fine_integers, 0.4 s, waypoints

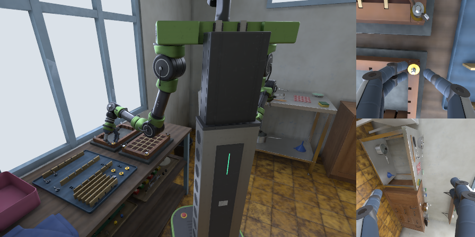R 432 -609 306, 65 -71 -28, 19 -21 96, 126, tips 0 -75 146, 12 74 147, -12 74 147. L 352 602 71, 2 -4 -100, -78 63 -4, 29, tips 0 23 145, 12 -23 147, -12 -23 147. Base. Camera -791 317 721, 91 -14 -40, -15 -99 -1
43217,-60897,30624,17573,6771,5111,12610,0,-7486,14559,1151,7368,14672,-1151,7368,14672,35229,60191,7096,-13547,28295,-644,2950,0,2347,14505,1152,-2327,14661,-1152,-2300,14675,0,0,0

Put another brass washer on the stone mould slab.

43210,-60888,30633,17571,6771,5110,12610,0,-7483,14560,1152,7360,14675,-1151,7360,14675,32952,59934,10264,-13405,28351,-489,2901,0,2356,14500,1152,-2301,14659,-1152,-2200,14675,4,-5,-3
